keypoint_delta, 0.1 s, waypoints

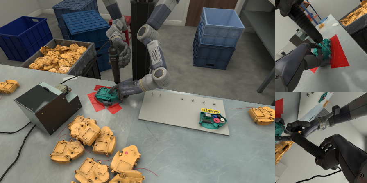R -97 420 591, -38 4 -92, 92 6 -38, 32, tips 16 25 124, 21 72 125, 4 71 125, -13 71 122, -28 69 109. L -76 592 544, -37 93 1, 93 37 -3, 0, tips 32 -78 95, 29 -110 122, 5 -40 64, -10 -37 59, -22 -37 54. Base. Camera 611, 0 71 70, 100 0 0

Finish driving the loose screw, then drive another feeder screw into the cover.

R500501500513501494484499506t496535486i500481495m501489496r500493499l500500500 L496505501509503500508504500t501500500i499513504m500500501r500500500l500500500 B499500500
